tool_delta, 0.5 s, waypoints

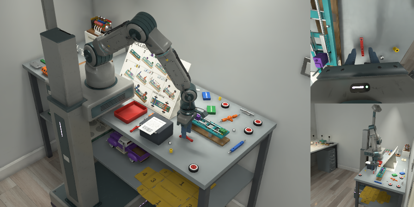R 147 1096 1347, 1 100 0, -53 0 -85, 38. Base. Camera 1134, 0 57 82, 100 0 0

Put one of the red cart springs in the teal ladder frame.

R499500518500500500500 B500500500
